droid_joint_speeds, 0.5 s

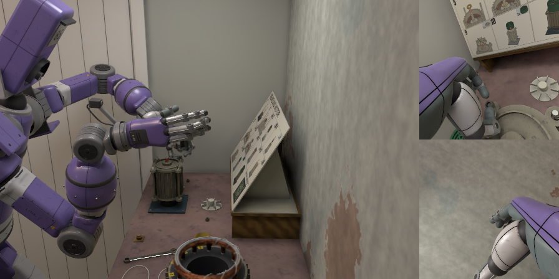R joints 60 -3 15 136 8 -70 79, 545 -237 490, 83 53 18, 52 -85 10, 96, tips 15 -12 123, 21 106 124, 4 106 125, -13 107 122. L joints 128 59 -114 115 53 -75 94, 527 269 165, 1 -1 -100, -87 -49 0, 8, tips 17 -30 106, 18 -64 108, 6 -43 74, -10 -40 66. Torso joints 449. Base. Camera 525 -1099 747, 7 93 -35, 100 -8 0

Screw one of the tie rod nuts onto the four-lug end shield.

[-0.01, 0.00, 0.00, 0.00, 0.00, 0.01, 0.00, 0.00, 0.000, 0.000, 0.000, 0.000, 0.000, 0.000, 0.000, 0.000, 0.000, 0.000, 0.000, 0.000, -0.13, -0.64, 0.08, -0.72, 0.75, -0.95, 1.61, 0.91, 0.000, 0.002, 0.002, 0.000, 0.000, 0.000, 0.000, 0.000, 0.000, 0.000, 0.000, 0.000, 0.002, 0.000, 0.000, 0.000]
